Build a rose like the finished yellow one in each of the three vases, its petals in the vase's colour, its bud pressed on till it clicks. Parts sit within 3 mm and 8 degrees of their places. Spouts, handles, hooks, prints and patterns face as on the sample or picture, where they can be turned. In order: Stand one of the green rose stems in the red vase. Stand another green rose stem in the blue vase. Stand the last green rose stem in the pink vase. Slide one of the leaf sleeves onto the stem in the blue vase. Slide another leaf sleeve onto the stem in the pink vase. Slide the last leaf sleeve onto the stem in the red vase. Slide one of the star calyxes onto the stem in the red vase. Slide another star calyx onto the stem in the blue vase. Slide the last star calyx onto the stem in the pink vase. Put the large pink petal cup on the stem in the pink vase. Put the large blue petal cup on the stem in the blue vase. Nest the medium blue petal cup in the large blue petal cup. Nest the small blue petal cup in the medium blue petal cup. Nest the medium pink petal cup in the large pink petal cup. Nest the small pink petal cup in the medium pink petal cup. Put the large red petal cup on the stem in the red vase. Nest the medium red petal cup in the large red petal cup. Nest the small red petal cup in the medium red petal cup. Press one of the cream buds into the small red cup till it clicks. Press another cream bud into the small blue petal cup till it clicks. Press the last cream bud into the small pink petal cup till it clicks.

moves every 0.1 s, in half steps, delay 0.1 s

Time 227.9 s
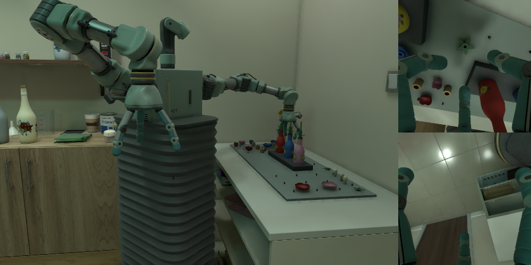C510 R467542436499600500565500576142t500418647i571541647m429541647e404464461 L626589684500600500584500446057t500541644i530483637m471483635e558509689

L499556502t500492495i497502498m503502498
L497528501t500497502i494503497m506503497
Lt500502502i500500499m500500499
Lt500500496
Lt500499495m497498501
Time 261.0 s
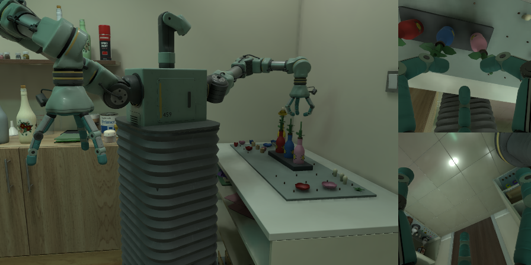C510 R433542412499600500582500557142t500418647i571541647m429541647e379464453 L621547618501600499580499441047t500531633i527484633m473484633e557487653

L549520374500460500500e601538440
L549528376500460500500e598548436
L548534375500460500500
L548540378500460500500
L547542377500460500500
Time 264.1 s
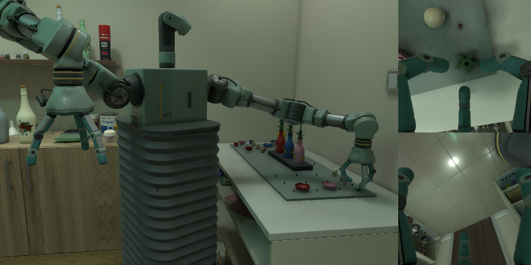C510 R433542412500600500582500557142t500418647i571541647m429541647e378464453 L656604535500600500595500532047t500531633i527484633m473484633e603539582

L497528501
L499522502
L499514502
hold
hold
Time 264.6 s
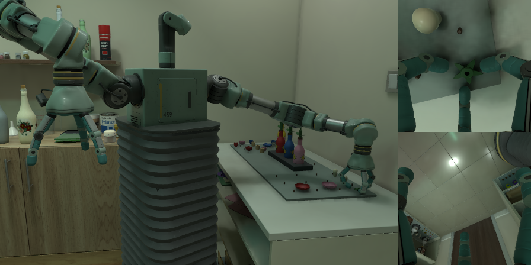C510 R433542412499600500582500557142t500418647i571541647m429541647e378464453 L656609535500600500594500533047t500531633i527484633m473484633e602542580

L497498501
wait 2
Lt500493500i493504500m507504500
Lt500489500i490506500m510506500
Lt500494500m510506500
Lt500496500i496503500m504503500
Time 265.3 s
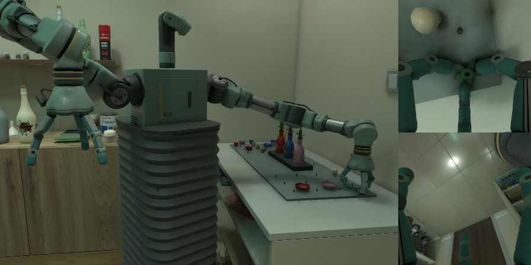C510 R433542412500600500582500557142t500418647i571541647m429541647e378464453 L656610535500600500594500533031t500523633i520488633m479488633e602542580

Lt500497500i497502500m503502500
Lt500502499i499501499m501501499
Lt500500498i496502497m505503497
Lt500497497i493504495m508504495
Lt500495497i493504496m507504496
Lt500498500i498501500m502502500
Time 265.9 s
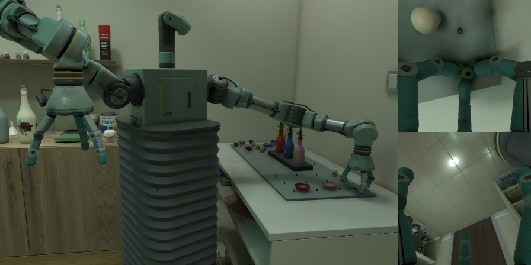C510 R433542412500600500582500557142t500418647i571541647m429541647e378464453 L656610535500600500594500533021t500522631i514491630m486492630e602542580

Lt500498500i499501501
hold
Lm500501500
hold
hold
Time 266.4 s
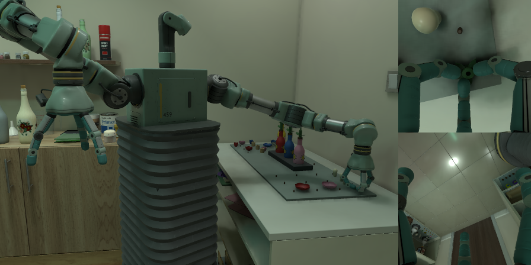C510 R432542412500600500582500557142t500418647i571541647m429541647e378464453 L656609535500600500594500533017t500521631i512492631m488492631e602542580

Li501501500
L499490502t500499500m499500500
L498478503t500500501i502500501m498500501
L493458512500502500500
L486438524500504500500i502499501m498500501
L476422542500512500500t500501500m498500501
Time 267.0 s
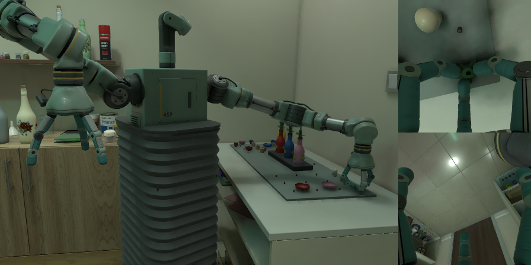C510 R433542412499600500582500557142t500418647i571541647m429541647e378464453 L656607535500600500594500533019t500522632i513492631m487492631e603541581

L468412560500522500500i502500501
L462408575500532500500
L456410585500540500500t500498500i501500500m499499500
L454412589499544502500
L451416590499546502500t500497499i497501499m503502499
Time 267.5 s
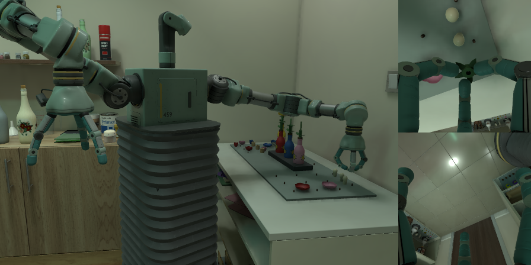C510 R433542413499600500582500557142t500418647i571541647m429541647e378464453 L650591546501600500598499518022t500522632i515492632m485492632e602531599

L451418590499546502500i497502499m503502499
L450420591500546500500t500498499
L451420594500548500500
L450420596502548501500t500499500i500501500m500501500
L450422596502548501500
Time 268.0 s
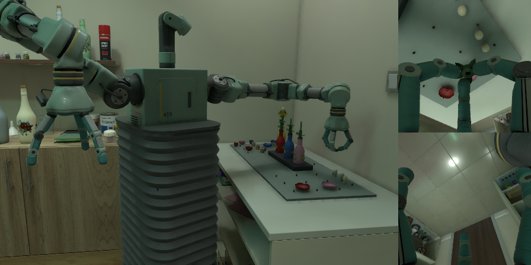C510 R433542412499600500582500557142t500418647i571541647m429541647e378464453 L641575564501600500599499486018t500521632i513492632m488492632e596515619

L450424596501546503500
L450424596499546502500
L450424596499546502500
L448424595500548500500
L447426597500546500500m499500500
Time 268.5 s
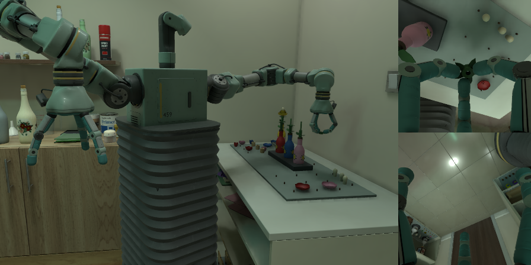C510 R433542412499600500582500557142t500418647i571541647m429541647e378464453 L632560584500600500589500455018t500521633i513492632m488492632e583498635

L449430598500542500500e416440556
L449434598500532500500e417448549
L455448587500522500500e426462541
L463468569i501500500
L474484545
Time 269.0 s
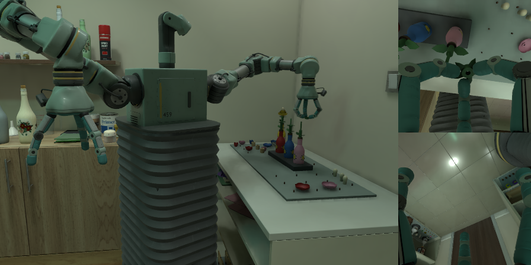C510 R432542413500600500582500557142t500418647i571541647m429541647e378464453 L622547603500600500574499433019t500521633i513492632m487491632e566485646

L486494524
hold
hold
hold
hold
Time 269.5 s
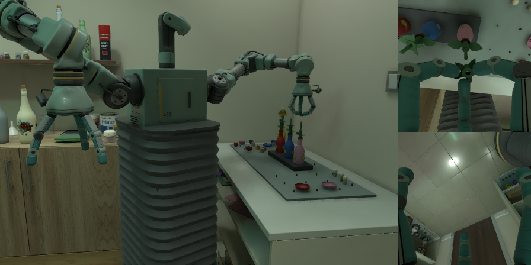C510 R433542412499600500582500557142t500418647i571541647m429541647e378465453 L619545608500600500572500431019t500521633i514491632m487491632e561483649

hold
L498512503499500497500
L500526504496502495500
L500536504
L498536503
L498532503
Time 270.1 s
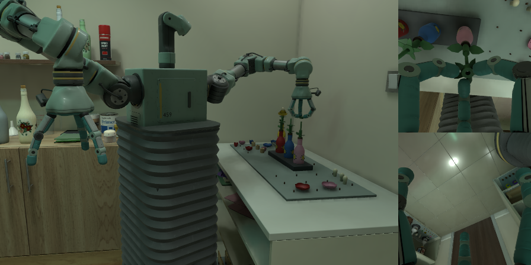C510 R433542412499600500582500557142t500418647i571541647m429541647e378465453 L619549609502600498572497431019t500521633i514491632m487491632e561485650

L499530502
L497538501
L497546501
L497548501
L497542501
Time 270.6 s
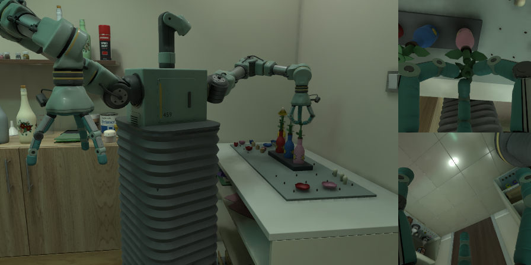C510 R433542412500600500582500557142t500418647i571541647m429541647e378465453 L619557609502600498572497431020t500521633i514491632m487491632e561488651

L497526501
L497512501
hold
hold
hold
Lt500501500i501500501m499500501
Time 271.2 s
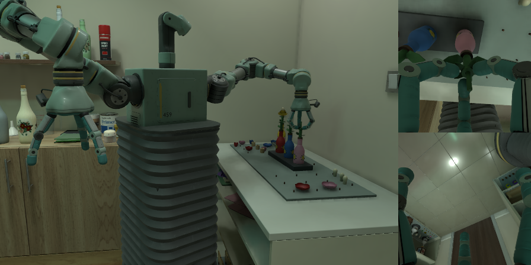C510 R433542412499600500582500557142t500418647i571541647m429541647e378465453 L619562609502600498572497430020t500521633i514491632m487491632e562490651

Lt500504500i506497501m493497501
Lt500509501i512494501m488494501
Lt500509500i512493500m488493500
hold
Li504498500
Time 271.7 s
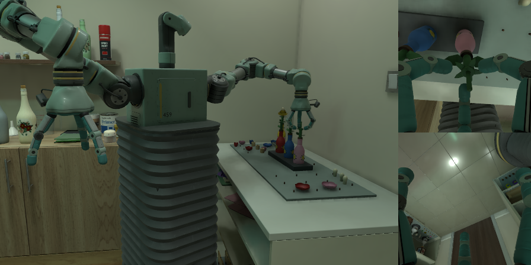C510 R433542412499600500582500557142t500418647i571541647m429541647e378465453 L619562609502600498572497431042t500530633i525486633m476486633e562490651

Lm498499500
hold
L499492502e502506501
L499480502
L499464502
L497446501
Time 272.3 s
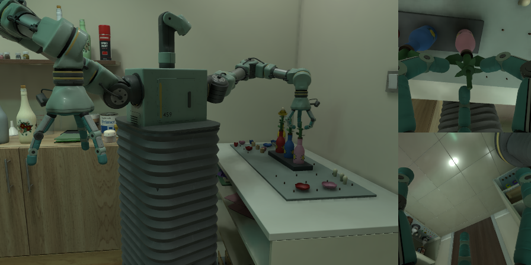C510 R433542412499600500582500557142t500418647i571541647m429541647e378464453 L619561609502600498572497431047t500531633i527485633m473484633e562491651

L497430501502500501500
L498418499502500504500
L498422499
L498438499502500504500
L497460501
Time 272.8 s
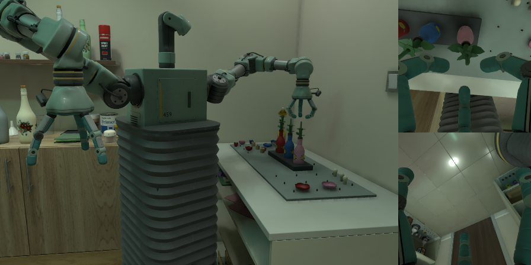C510 R432542412499600500582500557142t500418647i571541647m429541647e378464453 L619547609501600499572499431047t500531633i527485633m473484633e561485650

hold
hold
L499496502
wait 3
Lt500506505i506497505m495497505
Lt500518512i519489513m481489513
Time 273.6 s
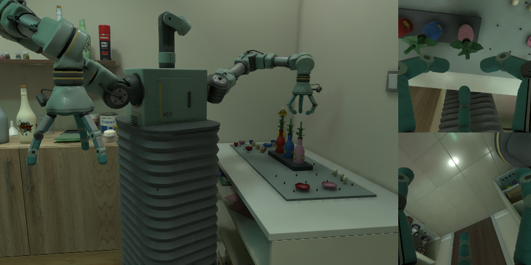C510 R433542412499600500582500557142t500418647i571541647m429541647e378464453 L619544609500600500572500431047t500531633i527485633m473484633e561482649

Lt500537514i530483514m471483514
Lt500538509i533481509m467481509
Lt500530501
Lt500516498i515491498m485492498
Lm493496498
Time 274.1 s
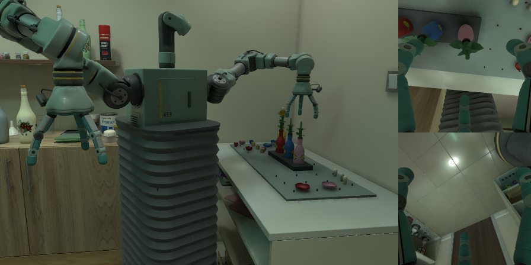C510 R433542412499600500582500557142t500418647i571541647m429541647e378464453 L619544609500600500572500431132t500575648i564463648m436463648e561482649

hold
hold
hold
L500496488t500494500i496502500m504502500
L500496475t500487500i489506500m511506500e518510492
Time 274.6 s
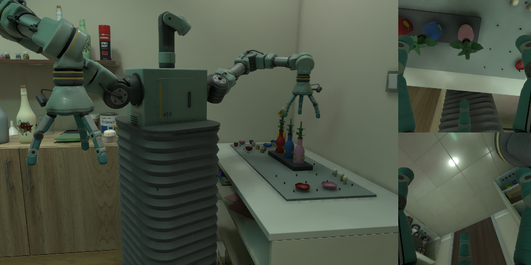C510 R433542412499600500582500557142t500418647i571541647m429541647e378464453 L619544609500600500572500431142t500582646i571459646m430459646e561482649

L504506452500502500500t500488500i489506500m510506500
L509520436500506500500t500491500i490506500m510506500
L513538416500516500500t500494500i490506500m510506500
L514552402500524500500t500495500i490506500m510506500
L515564393500530500500t500495500i490506500m510506500
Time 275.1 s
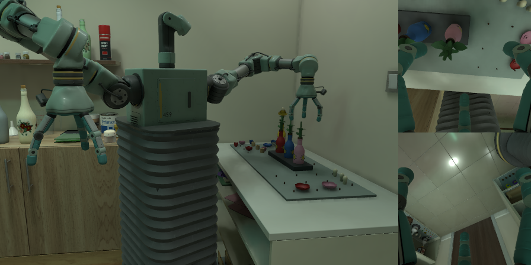C510 R432542412499600500582500557142t500418647i571541647m429541647e378465453 L621547598500600500569500427111t500565647i554469647m446469647e568485645

L514568391500532500500t500494500i490506500m510506500
L515570389498534499500t500492500i490506500m510506500
L515572389498536499500t500491500i490506500m510506500
L515574389498536499500t500491500i496502500m504503500
L514576391500536500500t500491500i496503500m504503500
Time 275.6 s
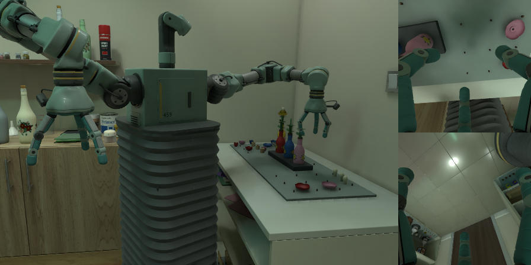C510 R433542412499600500582500557142t500418647i571541647m429541647e378464453 L625561575500600500550500413081t500554647i539477647m461477647e583496635

L515576393500534500500t500492500i497502500m503502500
L514578395500534500500t500499500
L514582398498536499500t500496499i492504498m508504498e549612410
L512586401498534499500t500495500i499500500m501500500e539600412
L512588410499530497500
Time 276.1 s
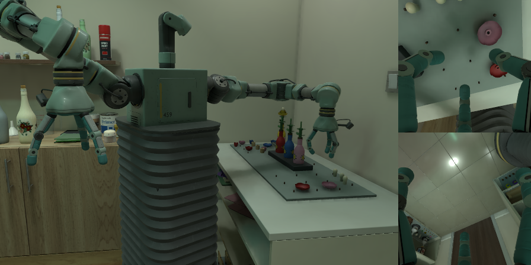C510 R433542412499600500582500557142t500418647i571541647m429541647e378464453 L628578554499600500527501404066t500545646i533481646m467481646e596517619

L509586423499522497500t500498500i499501500m501500500
L506574446499514497500t500499500i501499500m499499500
L503558467t500499500
L501536487500502500500
Li501500500
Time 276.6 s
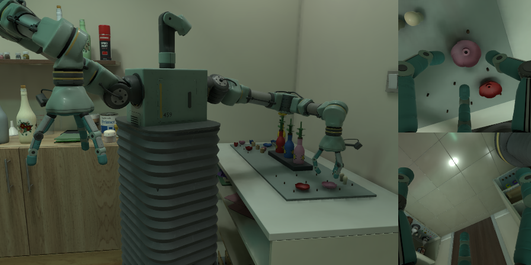C510 R433542412499600500582500557142t500418647i571541647m429541647e378465453 L630594541500600500515500401065t500541647i535480646m465480646e600531605

hold
L497498501
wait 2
L497510501
L497522501
L497534501
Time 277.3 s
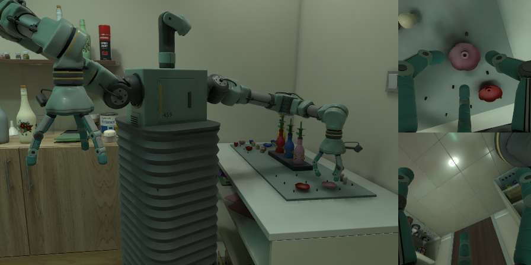C510 R432542412500600500582500557142t500418647i571541647m429541647e378465453 L630596541500600500515500401066t500541647i535480646m465479646e600532604

L499536502
L499534502
L499528502
L499518502
hold
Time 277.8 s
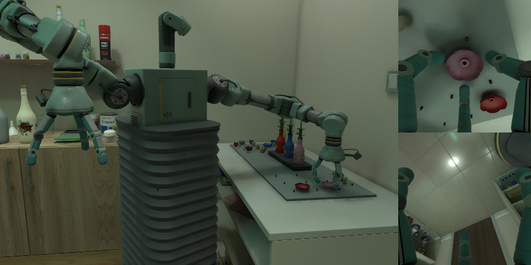C510 R433542412499600500582500557142t500418647i571541647m429541647e378465453 L630603541500600500515500401066t500541647i535480646m465479646e600535604

hold
hold
Lt500496500i497502500m503502500
Lt500495500i496502500m504503500
Lt500495500i496502500
Lt500495500i496502500m504502500
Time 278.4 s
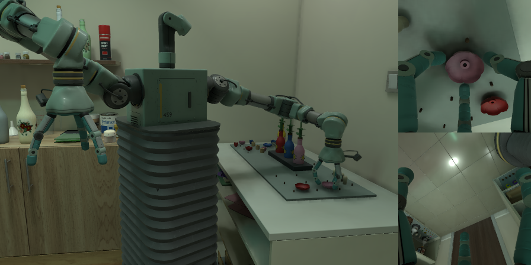C510 R433542412500600500582500557142t500418647i571541647m429541647e378465453 L630604541500600500515500401059t500537647i533481646m468481646e600536604

Lt500496500i496502500m504502500
Lt500499500i499501500m501501500
Lt500499500i499501500m501501500
Lt500499500i499501500m501501500
L497498501
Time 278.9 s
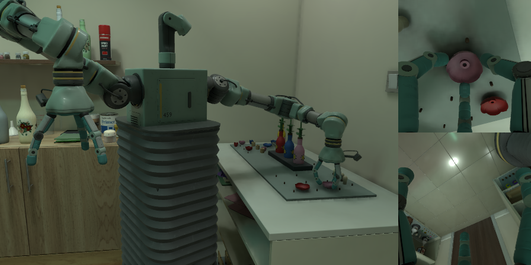C510 R432542412500600500582500557142t500418647i571541647m429541647e378465453 L630604541500600500515500401052t500533647i530483646m470483646e600536604

hold
L497496501t500499500i499500500m501501500
L498482503
L498464508
L495438520t500499500i498501500m501500500
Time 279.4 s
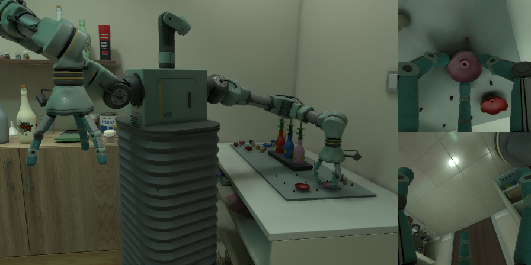C510 R433542412499600500582500557142t500418647i571541647m429541647e378465453 L630603541500600500515500401049t500532647i529483646m471484646e600536604

L493420537500498500500
L487402559500494500500m501500500
L483392578500490500500m502501500
L482388593500488500500
L480390599500488500500
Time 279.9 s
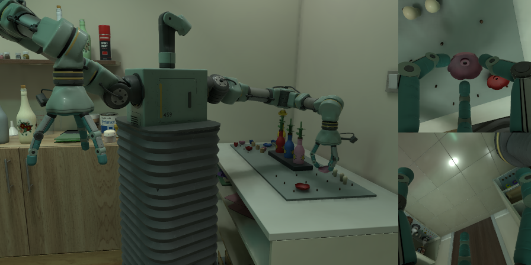C510 R433542412499600500582500557142t500418647i571541647m429541647e378465453 L628586550500600500518500402047t500531647i527484646m473484646e599525612

L479392603500488500500t500501500i501500500m499499500
L478394605500488500500
L477396609500486500500
L477396609499486502500
L476398611499486502500
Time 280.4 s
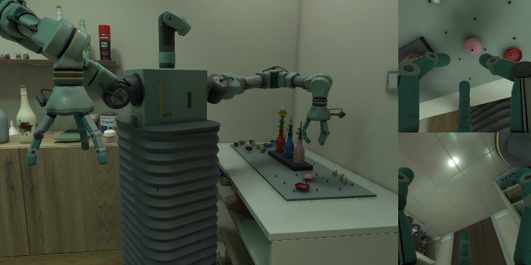C510 R433542412499600500582500557142t500418647i571541647m429541647e378465453 L625565571501600500527500404048t500532647i528484646m472484646e589502629

L478398612499486502500
L478400612502486501500
L477402613502486501500
L476408611
L478416607500492500500e422450536
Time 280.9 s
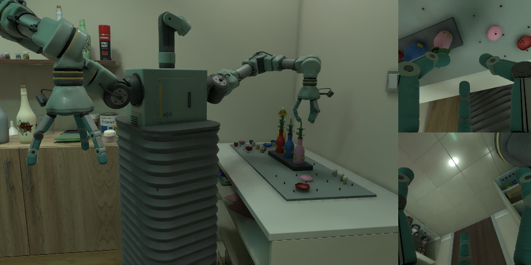C510 R432542413500600500582500557142t500418647i571541647m429541647e378465453 L621545593500600500536500407048t500532647i528484646m472484646e572484641

L481440590
L487462568500496500500
L491484541
hold
hold
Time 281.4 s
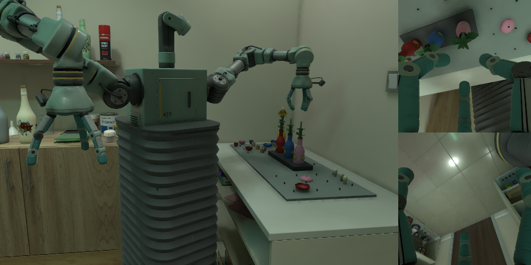C510 R432542413500600500582500557142t500418647i571541647m429541647e378464453 L618536608500600500539500408048t500532647i528484646m472484646e559477647

hold
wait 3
L497500489t500504500i504497500m496498500
L497508473t500510500i508495500m491495500
L496528454
L496550438500502500500i505497500m495497500
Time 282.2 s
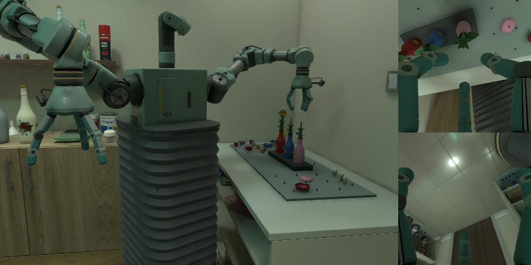C510 R432542413500600500582500557142t500418647i571541647m429541647e378464453 L617536607500600500539500408056t500536647i531482647m469482647e560477647

L495576424
L495594412
L493606407500502500500
L493610407500504500500e574572466
L493612407
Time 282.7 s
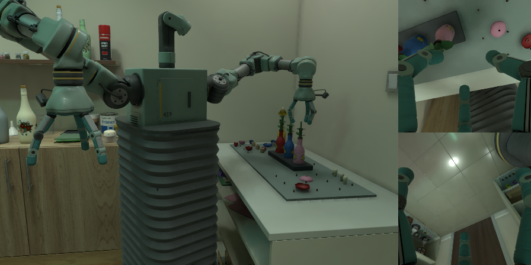C510 R433542412499600500582500557142t500418647i571541647m429541647e378464453 L617551592500600500538500408067t500542647i536479647m464479647e570485644

L492614408498504499500
L493616411
L493618415498502499500
L494620425498502499500
L495616435
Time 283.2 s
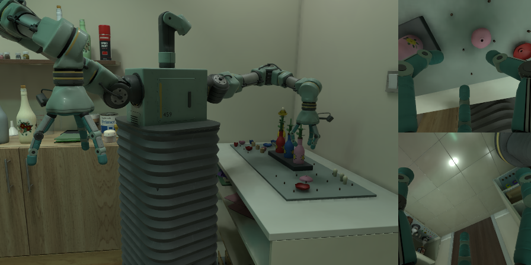C510 R433542412499600500582500557142t500418647i571541647m429541647e378464453 L616575574500600500536500407068t500542647i536479647m464479647e585500634

L495598456
L497574473
L495544488
hold
L497504501
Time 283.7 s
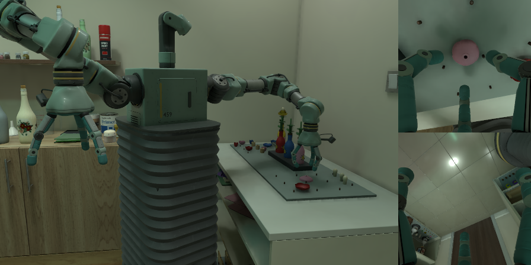C510 R433542412499600500582500557142t500418647i571541647m429541647e378464453 L616594564500600500535500406068t500542647i536479647m464479647e592510626

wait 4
L499496502
hold
L499496502
hold
hold
L499506502
L499516502
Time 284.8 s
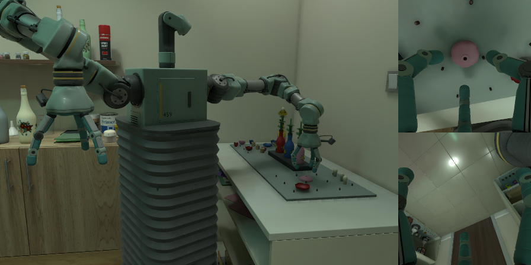C510 R433542412499600500582500557142t500418647i571541647m429541647e378464453 L616595564500600500535500406068t500542647i536479647m464479647e592510626

L497524501
L498528499
L498528499
L498528499
L497526501
